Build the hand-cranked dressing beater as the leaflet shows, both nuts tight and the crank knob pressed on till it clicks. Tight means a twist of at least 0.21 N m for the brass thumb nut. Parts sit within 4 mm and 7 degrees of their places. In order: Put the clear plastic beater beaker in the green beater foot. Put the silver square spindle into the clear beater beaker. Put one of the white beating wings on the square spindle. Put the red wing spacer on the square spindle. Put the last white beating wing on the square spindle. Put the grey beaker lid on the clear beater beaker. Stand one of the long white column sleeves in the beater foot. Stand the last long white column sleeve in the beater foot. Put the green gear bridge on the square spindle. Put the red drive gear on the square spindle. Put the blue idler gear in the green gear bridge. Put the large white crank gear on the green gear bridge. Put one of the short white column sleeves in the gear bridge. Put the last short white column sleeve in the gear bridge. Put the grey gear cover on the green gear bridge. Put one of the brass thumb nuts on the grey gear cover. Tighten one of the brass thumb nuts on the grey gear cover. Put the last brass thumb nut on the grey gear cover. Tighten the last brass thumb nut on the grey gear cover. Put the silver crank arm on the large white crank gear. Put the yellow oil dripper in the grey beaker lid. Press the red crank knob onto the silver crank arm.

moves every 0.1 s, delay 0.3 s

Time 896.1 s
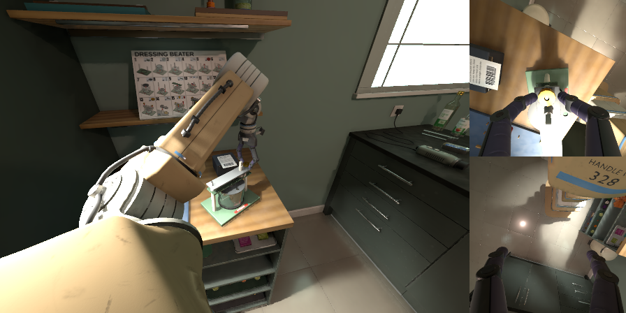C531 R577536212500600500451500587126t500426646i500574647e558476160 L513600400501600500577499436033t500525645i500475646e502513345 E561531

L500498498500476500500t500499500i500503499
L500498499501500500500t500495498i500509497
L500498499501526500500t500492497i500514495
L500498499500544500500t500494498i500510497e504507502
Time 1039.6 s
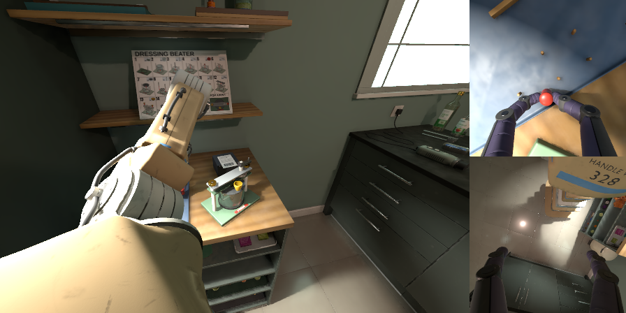C531 R577536212500600500451500587126t500426646i500574647e559476160 L442629397487599505533500594014t500514646i500483646e474520358 E561531

L544457500499524500500e529474478
L550460501499527500500e530478477
L552463501500528500500e527482477
L553465501500529500500e524485477
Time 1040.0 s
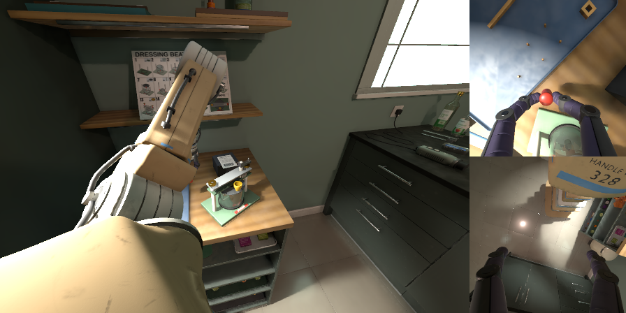C531 R577536212500600500451500587126t500426646i500574647e559476160 L458611397489599509559500581014t500513646i500483646e485507349 E561531

L553468501499529500500e520489480
L556469501499530500500e517492483
L556472501500530499500
L553476501500529499500
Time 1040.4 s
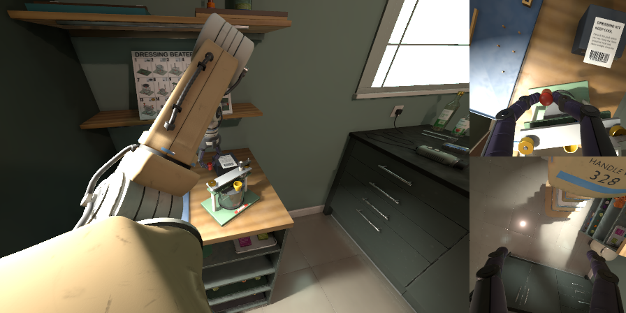C531 R577536213500600500451500587126t500426646i500574647e559476160 L481596399493599512588500548014t500513646i500483646e496499339 E561531

L549481500500527500500
L538490499500520499500
L526496499500513499500
L512499499500507499500
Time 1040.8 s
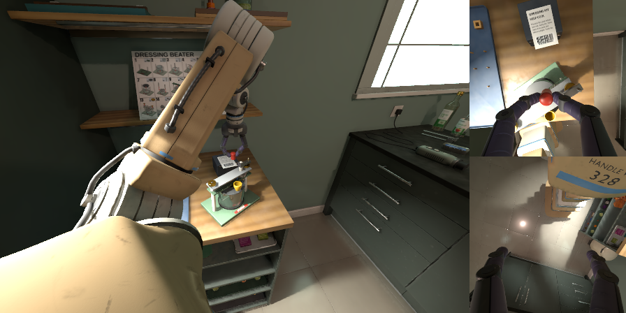C531 R577536213500600500451500587126t500426646i500574647e559476160 L505586399498599514600501506014t500513646i500483646e502498333 E561531

hold
hold
hold
L500498499
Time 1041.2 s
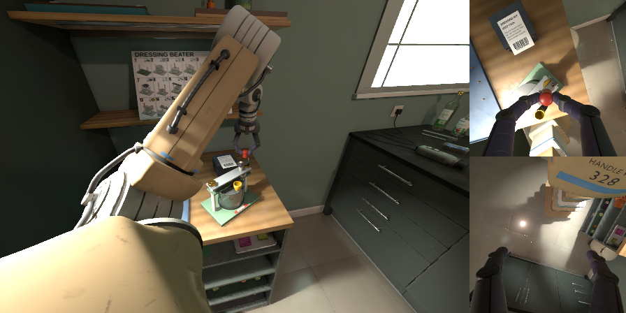C531 R577536213500600500451500587126t500426646i500574647e559476160 L512586400501599514600500493014t500513646i500483646e504499333 E561531

L502499500
L503499501
L503499502500500501500
L503500502
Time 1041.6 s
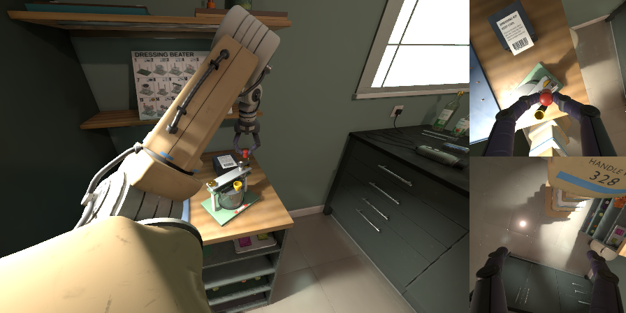C531 R577536213500600500451500587126t500426646i500574647e559476160 L512586400501599514600500493014t500513646i500483646e504500334 E561531

L504500502
L504500501
L504501501
L503502500500500500500
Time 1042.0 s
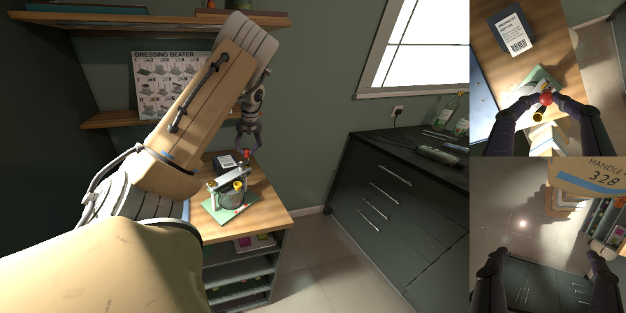C531 R577536213500600500451500587126t500426646i500574647e559476160 L514586401500599513600501494014t500513646i500483646e504501335 E561531

L501502500
L500502499
L499503498
L499503498
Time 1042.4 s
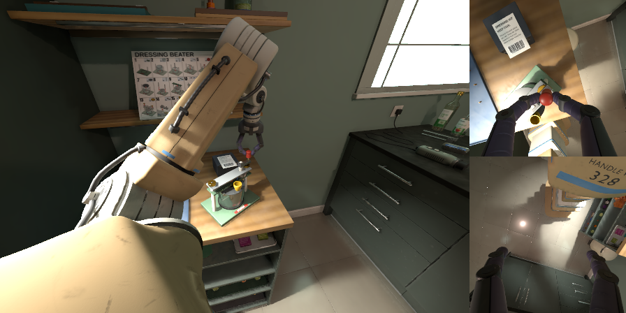C531 R577536213500600500451500587126t500426646i500574647e559476160 L515588402500599513600501493014t500513646i500483646e504503336 E561531

L499503499
L500503499
L500501498
L499499498
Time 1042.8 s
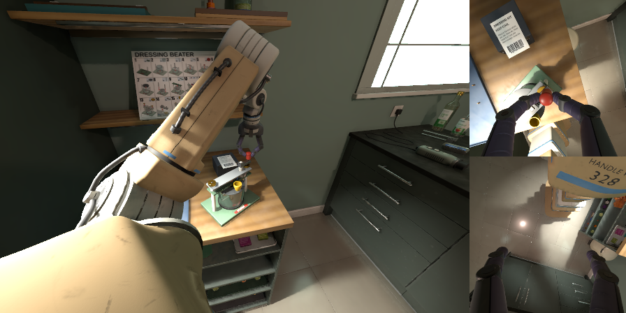C531 R577536213500600500451500587126t500426646i500574647e559476160 L515590402500599513600501494014t500513646i500483646e504504337 E561531

hold
hold
hold
L500501499
L500503499
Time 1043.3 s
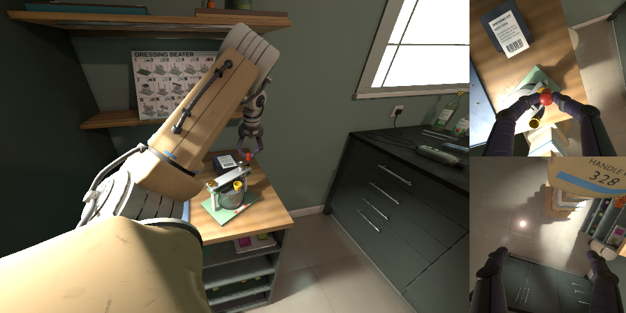C531 R577536213500600500451500587126t500426646i500574647e559476160 L515591402500599513600501494014t500513646i500483646e505504337 E561531

L500504499
L500504499
L500505498
L500506498
L500508499
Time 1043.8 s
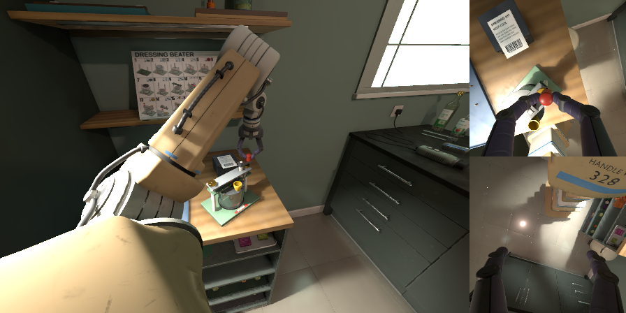C531 R577536213500600500451500587126t500426646i500574647e559476160 L516592403500599514600501493014t500513645i500483646e505505338 E561531

L500510499
L499499500500500500500t500476487i500535481
L498497499
hold
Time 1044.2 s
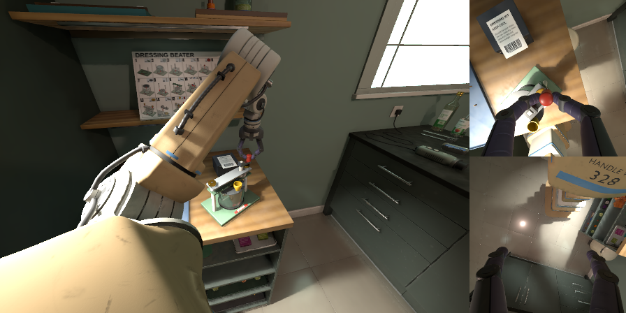C531 R577536213500600500451500587126t500426646i500574647e559477161 L516593403500599514600501493013t500514645i500484645e506506339 E561531

hold
hold
hold
L499499498
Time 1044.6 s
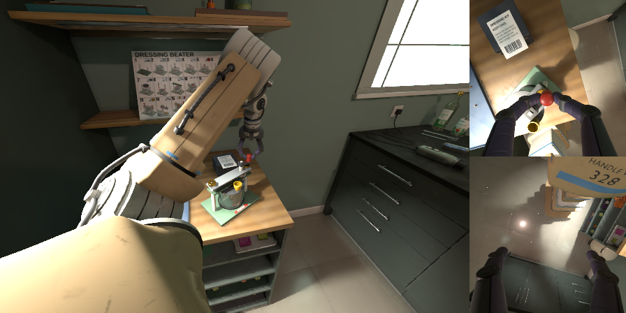C531 R577536213500600500451500587126t500426646i500574647e559476160 L516593403500599514600501493014t500514645i500484645e506506338 E561531

L498498497499500500500
L497497496t500481491i500528487
Lt500493498i500510497
Lt500501500i500499500
L499498498t500503500i500497500
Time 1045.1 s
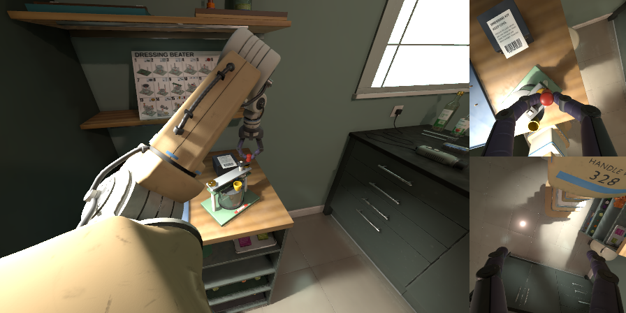C531 R577536213500600500451500587126t500426646i500574647e559476160 L515592402500599513600501493014t500514645i500484645e505505337 E561531

Lt500504500i500497500
hold
Lt500503500
Lt500503500
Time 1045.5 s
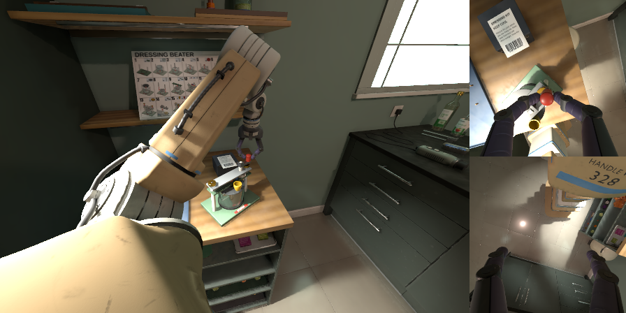C531 R577536213500600500451500587126t500426646i500574647e559476160 L515592402500599513600501493020t500518646i500481646e505505337 E561531

Li500499500
Lt500502500
Li500499501
hold
L499496498
L499487498
L499477496t500506500i500494500
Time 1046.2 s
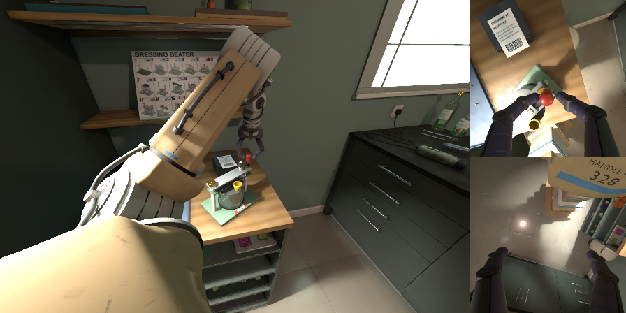C531 R577536213500600500451500587126t500426646i500574647e559476160 L515592402500599513600501493027t500522646i500478647e505505337 E561531

L494470485
L488468473
L485470465500500499500
L484474464
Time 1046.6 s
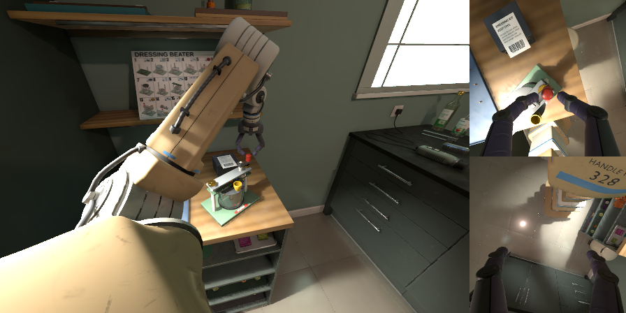C531 R577536212500600500451500587126t500426646i500574647e559476159 L514584400500599513600501493035t500527646i500475647e504500333 E561531

L487482471
L491487480
L495492489
hold
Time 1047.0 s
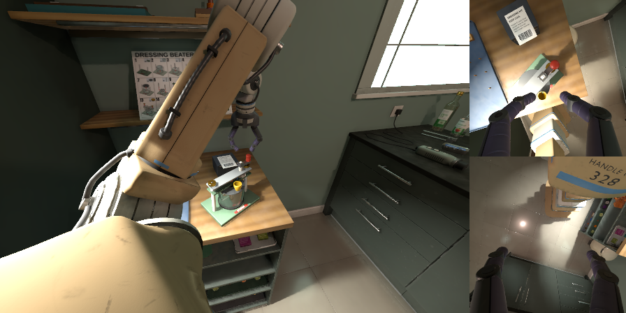C531 R577536213500600500451500587126t500426646i500574647e559476160 L508574387501599514600500493039t500528646i500472647e505490320 E561531

hold
hold
hold
hold
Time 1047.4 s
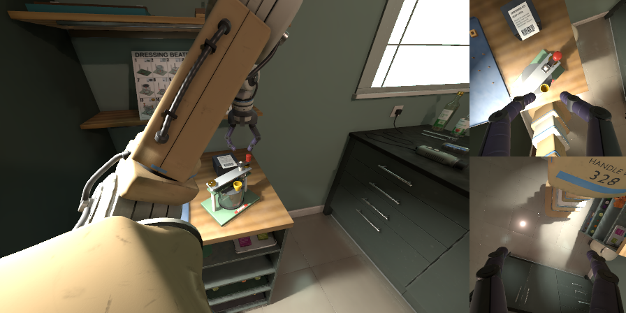C531 R577536213500600500451500587126t500426646i500574647e559476160 L507572384501599513600500493039t500528646i500472647e505489317 E561531

hold
hold
hold
hold
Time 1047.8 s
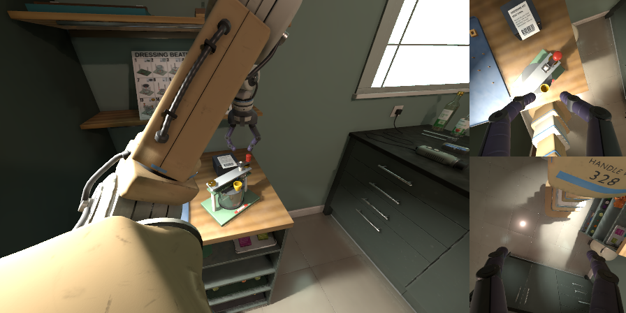C531 R577536213500600500451500587126t500426646i500574647e559476160 L507572384501599513600500493039t500528646i500472647e505489318 E561531

hold
hold
hold
hold
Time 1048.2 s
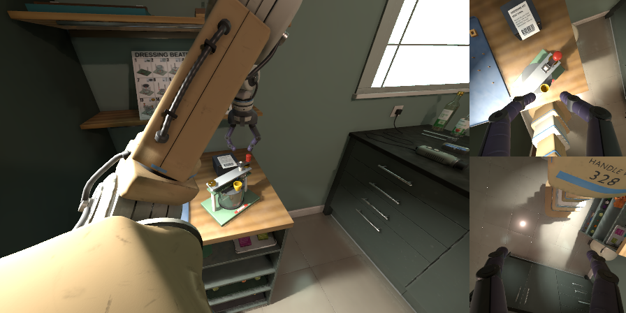C531 R577536213500600500451500587126t500426646i500574647e559476160 L507572384501599513600500493039t500528646i500472647e505489317 E561531

done
